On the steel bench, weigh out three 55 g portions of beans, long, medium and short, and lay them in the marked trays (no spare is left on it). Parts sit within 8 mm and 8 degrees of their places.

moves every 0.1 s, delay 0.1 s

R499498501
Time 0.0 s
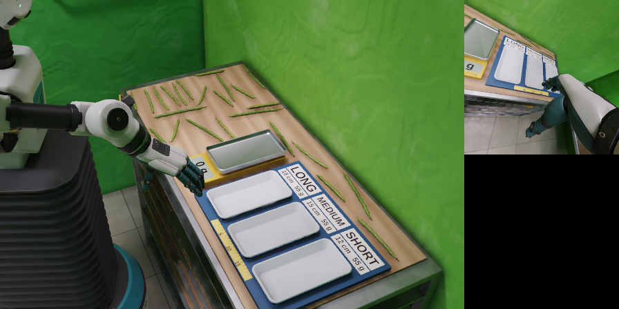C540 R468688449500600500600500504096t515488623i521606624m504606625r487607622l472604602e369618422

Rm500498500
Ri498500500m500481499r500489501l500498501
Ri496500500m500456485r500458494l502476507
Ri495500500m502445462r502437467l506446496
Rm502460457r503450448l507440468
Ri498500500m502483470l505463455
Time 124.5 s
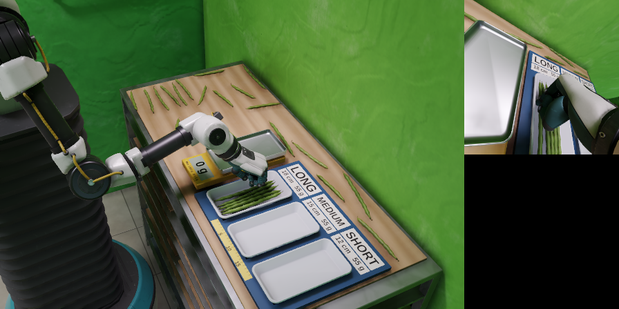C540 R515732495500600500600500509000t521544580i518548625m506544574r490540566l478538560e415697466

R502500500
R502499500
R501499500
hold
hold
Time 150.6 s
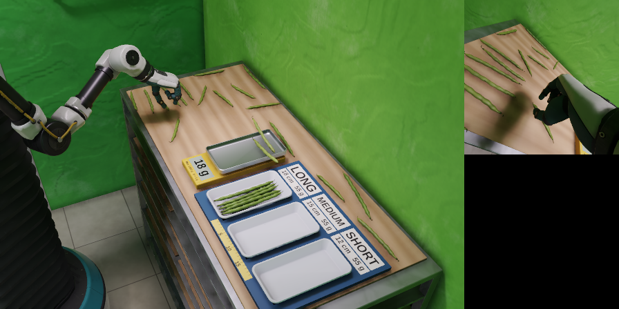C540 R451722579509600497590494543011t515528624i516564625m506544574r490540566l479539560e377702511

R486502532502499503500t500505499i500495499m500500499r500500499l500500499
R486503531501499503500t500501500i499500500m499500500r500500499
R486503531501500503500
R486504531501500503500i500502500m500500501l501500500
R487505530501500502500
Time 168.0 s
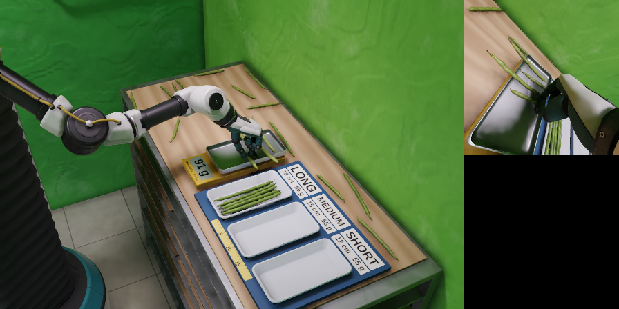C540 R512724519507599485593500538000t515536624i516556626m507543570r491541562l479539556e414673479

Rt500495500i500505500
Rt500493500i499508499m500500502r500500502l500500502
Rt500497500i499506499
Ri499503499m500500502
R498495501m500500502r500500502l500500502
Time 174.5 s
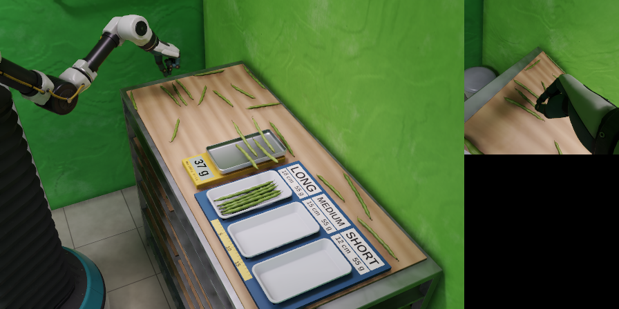C540 R447714612500600500584500555000t515536625i516558627m506543570r490541562l479539557e377689541

Rt500456499i499544498m500500504l500500502
Rt501467496m500500502
Rt502481496i501515497m500500501r500500502l500500502
Ri501507498
Rl501500501
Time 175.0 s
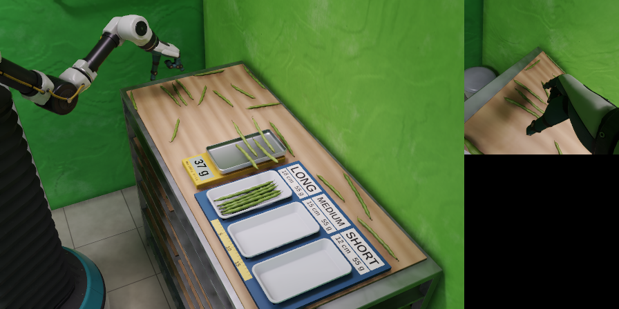C540 R447714612500600500584500555068t515490624i515602625m506543574r490541565l478539559e377689541

Rr500499501
R499500500501500499500t499505501i499494501
R498511501503500496500t499511501i499488501
R497523502505500492500t500514501i500487500
R497529503506500490500t500512497i500488493
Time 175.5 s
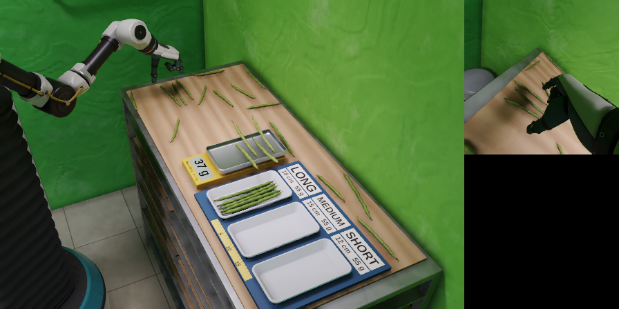C540 R447719613506600504584493555055t515499625i515593625m506543574r490540566l479539560e374692538

R497529503507500490500t500510492i500487485
R497526502505500492500t501513483i501489484
R498521501503500495500i502490490
R499512500t501511490i502490496
R499503500t500510496i501490499
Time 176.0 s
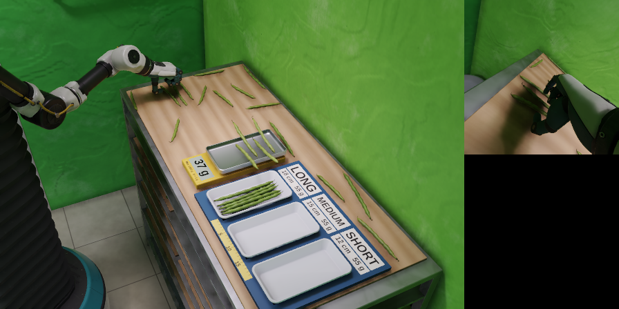C540 R447732614517598511582480554029t517516608i516575608m506543574r490540566l479539560e369696534

Rt501511499i501489500
Rt501509500i501495500
Ri501496500
Rt500504500i500498500
Rt499495499i500497499m500500499r500500499l500500499
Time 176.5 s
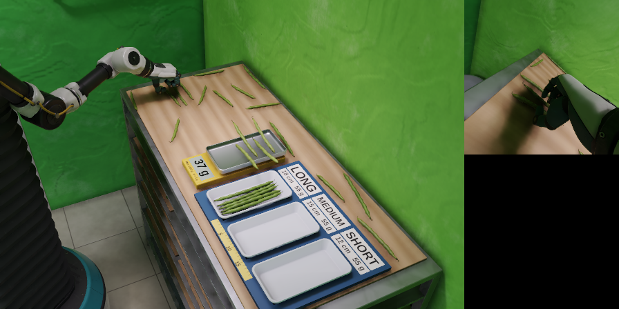C540 R447733614517598511582479554009t518530607i518563608m506543574r490540566l479539560e369696533

Rt500496500i500499500m500500501r499500500l499500500
Rt500499500i500499500m500500501l499500500
Rt500502500i500499500m500500499r500501498l500500499
Rt500502500i500501500m500501500r500501500l501500500
Ri500500499
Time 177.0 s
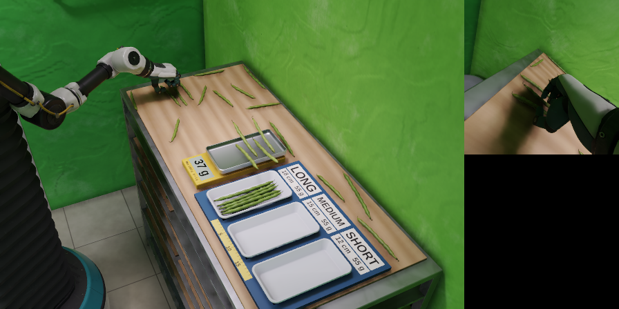C540 R447733614517598511582479554010t517528606i518562608m506543573r490541565l478539559e369696533

R497503503t500503500i500501500m500500501r500500501
R496509507t500502500
R496512506
R497511503
R498506500
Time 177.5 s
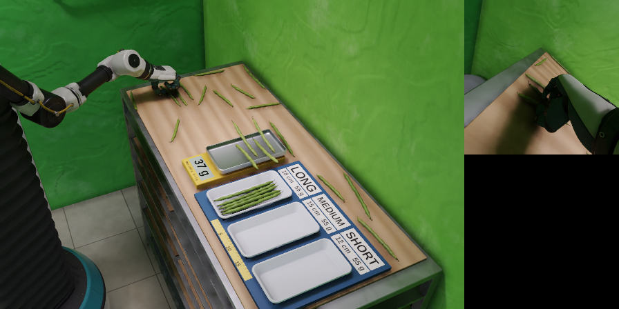C540 R446738616517598511582479554008t517530607i518563608m506543574r490541566l479539559e369696535

hold
hold
Rt500505500i500495500
hold
R499499500i500495500
Ri500495500
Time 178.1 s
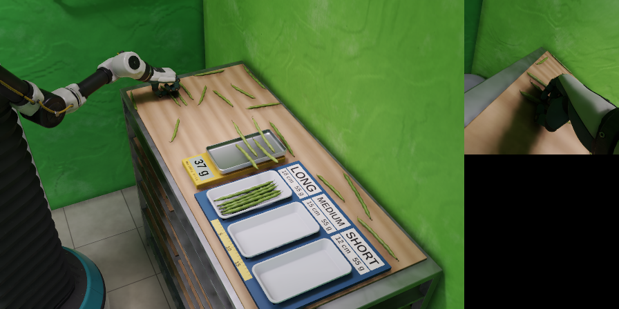C540 R446738616517598511582479554002t517534607i518559608m506543574r490541566l479539559e369696535

Rt500502500i500495500
Rt500501500i500495500
Rt500499499i500499499
Rt501501498i501498498m500500497r500500497l500500498
R498497499
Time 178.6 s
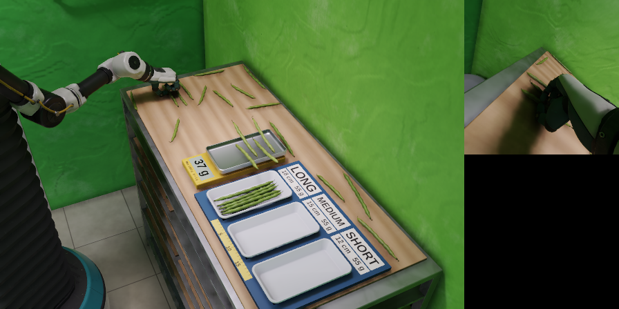C540 R446738617517598511582479554000t517535607i519555609m506543574r490541566l479539559e369696535

R499490499t500504499i500497499m500500497r500500497l501500497
R499483500t500504499i500497499m500500497r500500497
R499478500m500500497l501500498
R498480500m500500497r500501497l500501498
Rm500500497
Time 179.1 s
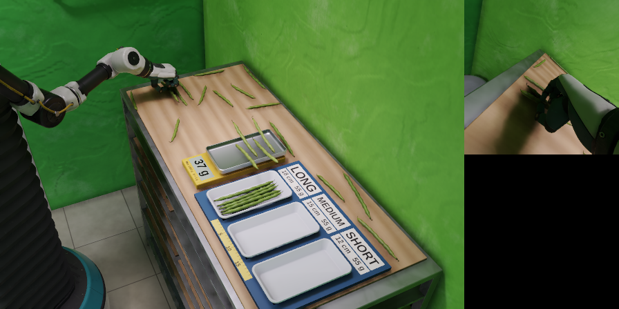C540 R446733616517598511582479554000t517535607i519555608m507543569r490540561l479539556e368696535

R499496500
hold
hold
R509495483500500501500
R520491465500501503500
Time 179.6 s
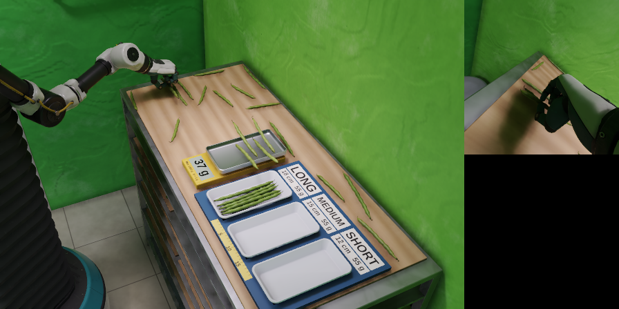C540 R448730614517598511582480554000t517535607i519555608m507543566r490541560l479540554e370696533

R528487452501502504500
R531486447501502505500
R533486445501502505500
R533486445501503505500
R532485444500503505500
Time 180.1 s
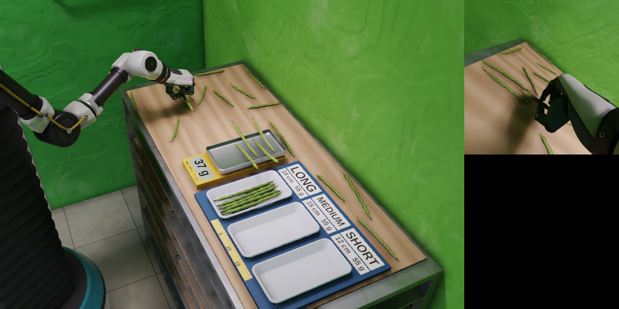C540 R463725589509599513585486550000t517535607i519555608m507543566r490541560l479540554e383698516

R533485444500502505500
R533485445501502505500
R533485444501503505500
R533486444501503505500
R533487445501503505500
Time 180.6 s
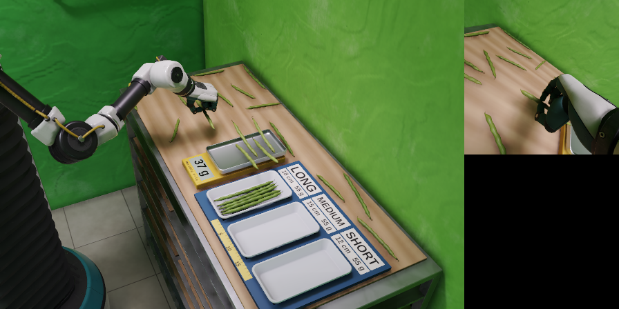C540 R482718559501599513589493546000t517535607i519555608m507543566r490541560l479540554e403686485

R531491447501503505500
R529497451501502505500
R521511464501502503500
R512523479501501501500
R504526492500501501500
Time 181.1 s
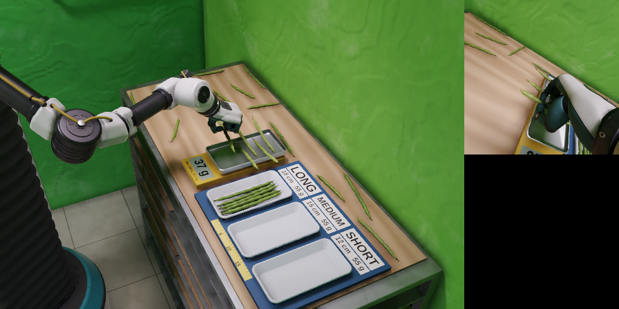C540 R496719535493599516591499542000t517535607i519555608m507543566r490541560l479540554e414666465

R500519499
R498510501
hold
hold
hold
Rt500502499i500498499
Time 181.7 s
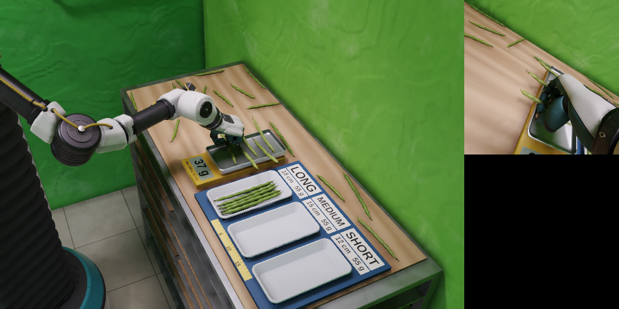C540 R497727533493598516591500542000t517535607i519555608m507543566r490541560l479540554e412671468

Rt500501500i500499500
Rt500498500i500502500
Rt500495500i499505500
Rt500493500i499509500m500500502r500500502l500500501
Rt500497500m500500505r500499503l500500502
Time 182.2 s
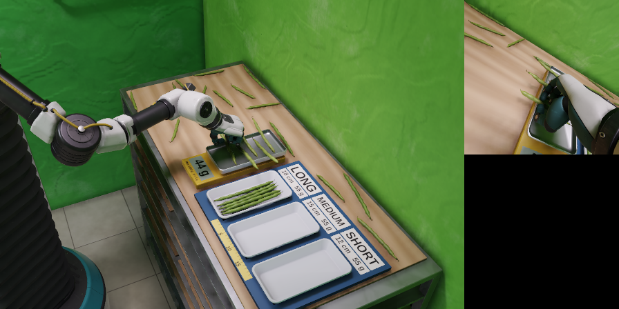C540 R497727534493598516591500542007t517530607i518560608m507543567r490541560l479540555e412671469

Rm500500506r500498503l500500503
Rm500500505r500499503l500500502
R496492505500500499500l500500502
R492482513r500500502
R484481528499500497500m500500501r500500502
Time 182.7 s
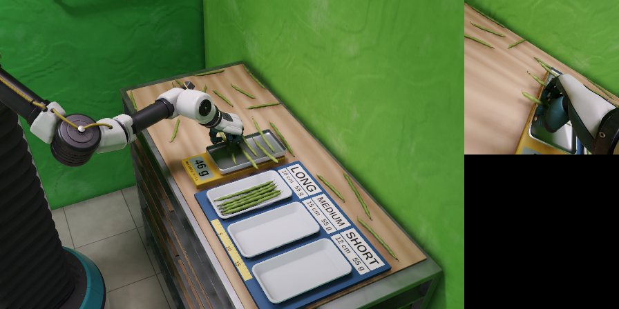C540 R496725535493599516591499541009t517530607i518564608m507543573r490540564l478540558e412671468

R475490545499500495500l500499501
R469499557499500495500r500501501
R469503560498501495500
R469505560498501494500l501500501
R469506558498501494500
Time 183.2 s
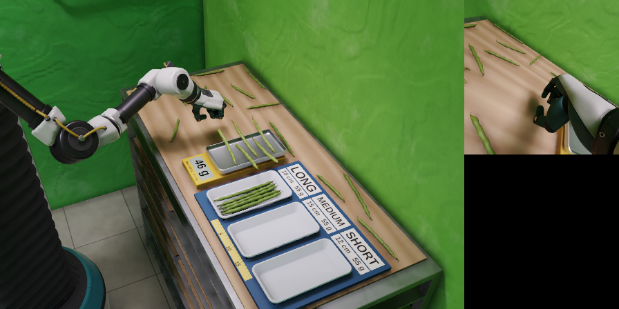C540 R481723564503599513591492541009t517530607i518564608m507543574r490540566l478539559e401690491

R468505558498500494500
R468505558499500494500
R469505557499501494500
R470505556499501494500
R472505551499501495500
